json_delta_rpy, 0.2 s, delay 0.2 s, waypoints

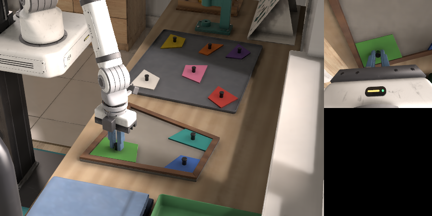R 455 -360 32, 0 0 -100, 98 -21 0, 15. Base. Camera 896 -1498 984, -22 80 -56, 96 27 1

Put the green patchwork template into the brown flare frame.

{"arm": {"position": {"x": -1.7, "y": -1.8, "z": -1.1}, "rotation": {"roll": 0.0, "pitch": -0.1, "yaw": -0.1}, "grip": 0.00}, "base": {"forward": -0.1, "left": 0.0, "turn_left": 0.0}}
